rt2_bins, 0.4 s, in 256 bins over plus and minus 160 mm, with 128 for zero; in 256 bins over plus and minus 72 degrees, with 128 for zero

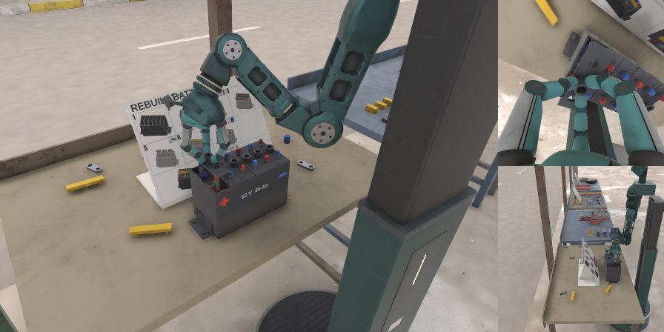R 235 297 216, 0 -1 -100, 7 -100 1, 15, tips 0 -14 150, 14 8 151, -15 9 152. Base. Camera -393 582 664, 69 -44 -57, -54 -84 1

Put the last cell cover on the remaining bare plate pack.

0 128 128 118 128 128 126 201 128 128 128 128 128 127 128 128 127 128 128 128
